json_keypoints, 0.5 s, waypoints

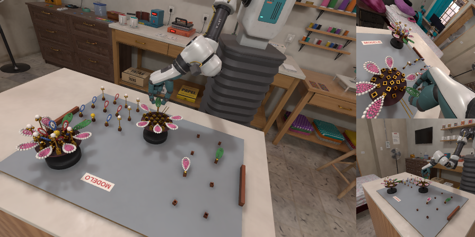R 461 -413 120, 1 -2 -100, 14 -99 2, 10, tips 15 28 125, 15 63 126, 6 44 71, -10 41 63, -22 39 56. Base. Camera 1015 -361 475, -80 5 -60, -7 98 16
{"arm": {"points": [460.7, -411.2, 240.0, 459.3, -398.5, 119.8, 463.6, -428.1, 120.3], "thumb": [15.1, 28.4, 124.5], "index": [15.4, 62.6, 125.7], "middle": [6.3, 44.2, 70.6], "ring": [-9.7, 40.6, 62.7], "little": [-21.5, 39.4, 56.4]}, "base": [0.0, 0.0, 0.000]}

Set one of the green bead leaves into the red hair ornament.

{"arm": {"points": [460.8, -411.3, 233.6, 459.3, -403.4, 113.4, 462.0, -423.2, 113.8], "thumb": [15.2, 31.4, 123.9], "index": [15.4, 59.5, 125.2], "middle": [6.2, 43.9, 71.0], "ring": [-9.9, 39.8, 63.3], "little": [-21.3, 39.4, 56.3]}, "base": [0.0, -0.3, 0.000]}
